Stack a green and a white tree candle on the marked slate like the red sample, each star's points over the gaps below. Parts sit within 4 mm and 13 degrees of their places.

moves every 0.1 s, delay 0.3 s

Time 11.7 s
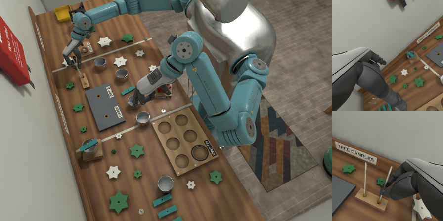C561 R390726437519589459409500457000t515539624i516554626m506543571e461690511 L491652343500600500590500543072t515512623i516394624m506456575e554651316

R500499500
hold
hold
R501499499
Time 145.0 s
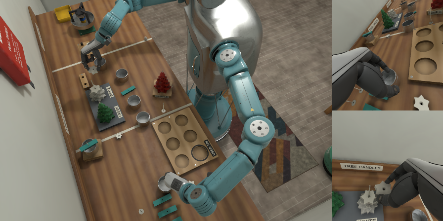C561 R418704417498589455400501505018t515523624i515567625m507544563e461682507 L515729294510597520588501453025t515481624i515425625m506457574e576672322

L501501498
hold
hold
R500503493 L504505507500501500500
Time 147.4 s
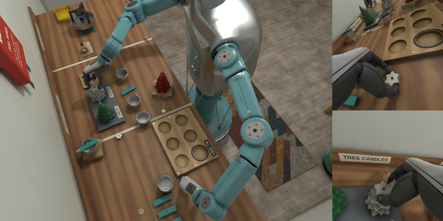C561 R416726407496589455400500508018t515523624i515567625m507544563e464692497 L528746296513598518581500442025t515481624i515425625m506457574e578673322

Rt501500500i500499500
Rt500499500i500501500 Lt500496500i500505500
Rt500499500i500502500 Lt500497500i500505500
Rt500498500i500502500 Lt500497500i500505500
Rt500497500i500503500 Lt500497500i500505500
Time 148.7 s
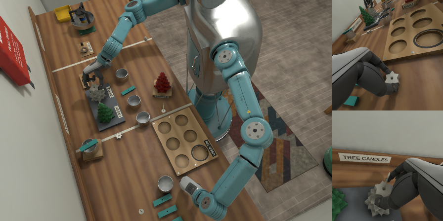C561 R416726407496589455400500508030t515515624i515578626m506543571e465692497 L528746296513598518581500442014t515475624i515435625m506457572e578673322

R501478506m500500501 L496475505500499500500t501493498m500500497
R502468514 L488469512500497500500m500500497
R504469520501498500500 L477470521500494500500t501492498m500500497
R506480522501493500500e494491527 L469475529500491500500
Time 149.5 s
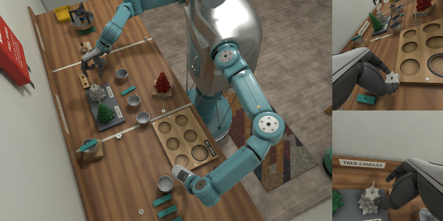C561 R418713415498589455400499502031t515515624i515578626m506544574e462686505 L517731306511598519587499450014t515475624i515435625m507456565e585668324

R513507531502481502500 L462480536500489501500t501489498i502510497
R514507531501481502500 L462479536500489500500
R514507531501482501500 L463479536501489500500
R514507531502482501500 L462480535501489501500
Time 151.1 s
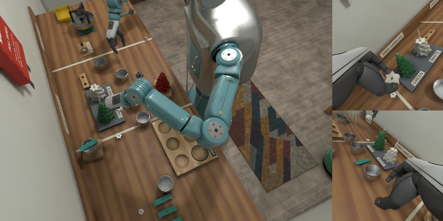C561 R443724469527594479452495413031t515515624i515578626m506544574e478688560 L451706369498598522599500513014t515474624i516435625m507455563e541678325

R515507530502481502500 L460497539500488501500e453494536
R515507530502481501500 L460498538500488501500e456494540
R515507531502481501500 L465498534500490501500
R515506531502481502500 L473498526499492501500
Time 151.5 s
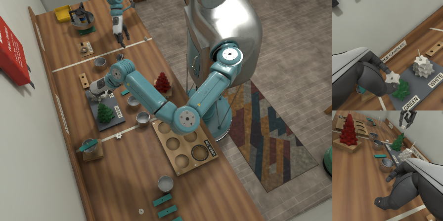C561 R449726482528595489477496403031t515515624i515578626m506544574e483687566 L434704385495598521596499529014t515474624i516435625m507455563e519679337

R515506531501482502500 L484499515
R515507530502482501500 L494499506500498500500
R513506526502484501500
R510505520501487501500
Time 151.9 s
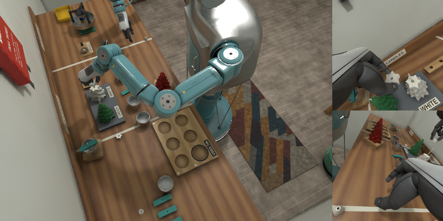C561 R455729495527596499505498400031t515515624i515578626m506544574e487686570 L421704398491598520591500542014t515474624i516435625m507455563e503676352

R506503512501492501500
R502501505
hold
hold
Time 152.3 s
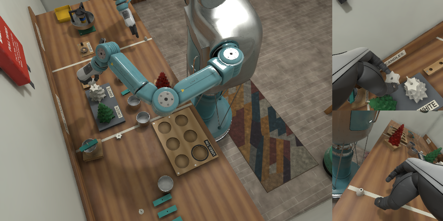C561 R460732506525597506525499403031t515515624i515578626m506544574e491685573 L420703399491598520590499543014t515474624i516435625m507455563e501676354

L497503506
L494506511500499500500
L492507515500498500500
L492506515
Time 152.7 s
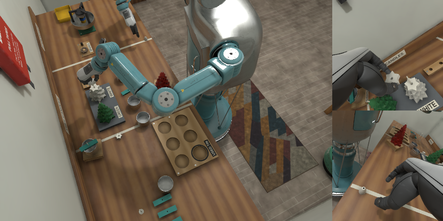C561 R461732506524597507527500404031t515515624i515578626m506544574e491685573 L420704399491598520590500543014t515474624i516435625m507455563e502676354

L494505512500499501500
L497505507
L499506503
L500509501
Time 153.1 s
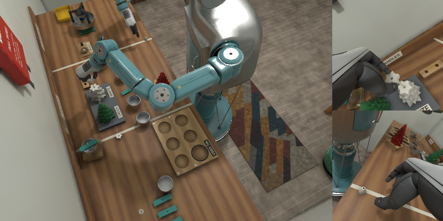C561 R460732506524597507527500404031t515515624i515578626m506544574e491685573 L417706405491598520590499544014t515474624i516435625m507455563e498677359

L500511500
L500513499
L500516499
L500520500
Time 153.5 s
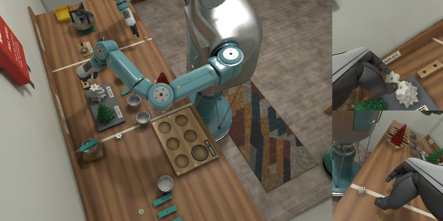C561 R460732506524597507527500404031t515515624i515578626m506544574e491685573 L416709406490598520589500545014t515474624i516435625m507455563e498679361

L500522500e502507498
L500521500
L500516500
L500511500
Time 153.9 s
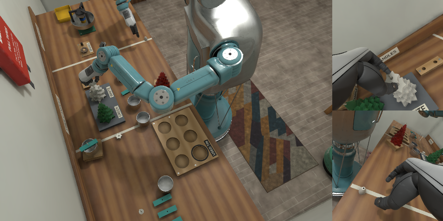C561 R460732506524597507527500404031t515515624i515578626m506544574e491685573 L416717406490598520589500545014t515474624i516435625m507455563e499682360

hold
hold
hold
Lt501495499i500505499
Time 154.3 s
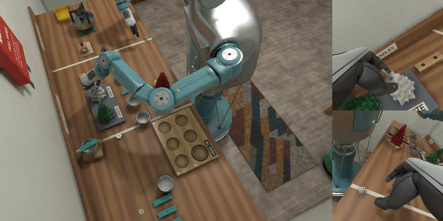C561 R460732506524597507527500404031t515515624i515578626m506544574e491685573 L416723406490598520589500545014t515474624i516435625m507455563e499685360

Lt500499500i500501500
Lt500501500i500499500
Lt500502500i501499500
Lt500502500i500498500
Lt500503500i500497500
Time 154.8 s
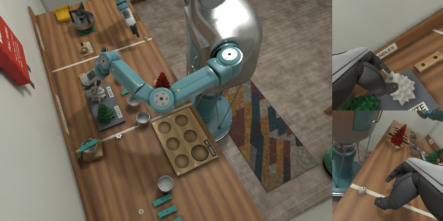C561 R460732506524597507527500404031t515515624i515578626m506544574e491685573 L416723406490598520589500545015t515475624i515435625m507455563e499685360

Lt500506500i500492500m500501504
Lt500505500i500493500m500502507
Lt500503500m500502507
Li499498500m500500506
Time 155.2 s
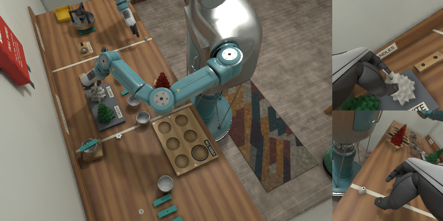C561 R460732506524597507527500404031t515515624i515578626m506544574e491685573 L416723406490598520589500545019t515477624i516432625m507455563e499685360

Lm500500505
hold
hold
hold
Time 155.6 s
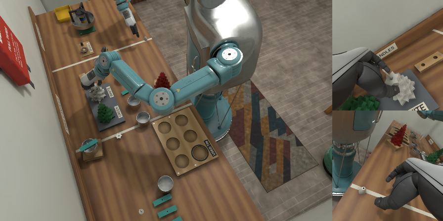C561 R460732506524597507527500404031t515515624i515578626m506544574e491685573 L416723406490598520589500545026t515482624i516425625m507457571e499685360

L500496500
L500488499
L501477497
L503466494
L509464485501499500500
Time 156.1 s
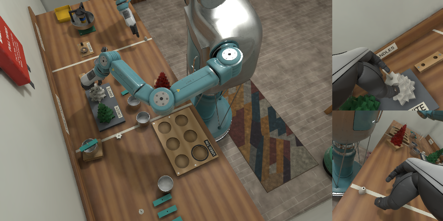C561 R460732506524597507527500404031t515515624i515578626m506544574e491685573 L416722406490598520589500545026t515482624i515425625m507457574e499685360

L517469473502498501500
L523479462504497502500e524493465
L526486456505496502500
L528490454505496502500
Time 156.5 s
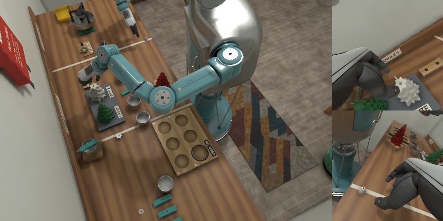C561 R460732506524597507527500404031t515515624i515578626m506544574e491685573 L418710403490597520589500545026t515482624i515425625m507457574e500680357

L528495454504496502500
L527502455504497502500
L527511456504497502500
L526521458504497502500
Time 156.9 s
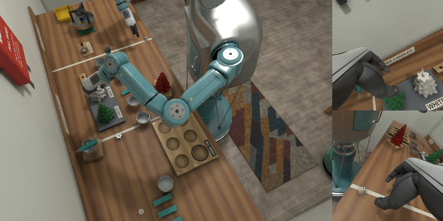C561 R460732506524597507527500404031t515515624i515578626m506544574e491685573 L428703385485596525587500550026t515482624i515425625m507457574e512679342

L524529461504497502500e545506479
L522533464504497502500e544504483
L521535466504497502500
L521536466503497502500
